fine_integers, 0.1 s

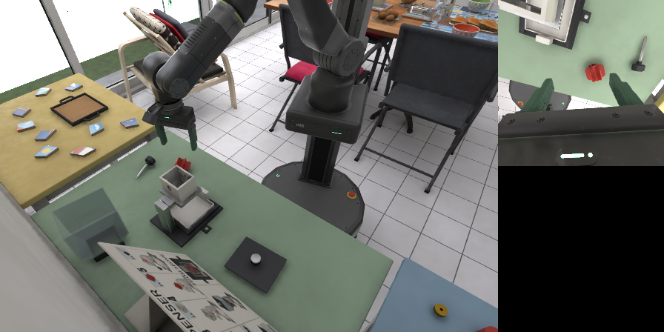R 483 -365 170, 0 0 -100, 9 -100 0, 86. Camera 1022 73 724, -66 -27 -70, -36 93 -1
48299,-36479,16954,31370,1421,71,8629

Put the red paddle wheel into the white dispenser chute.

45359,-39035,13139,31181,3881,59,8629
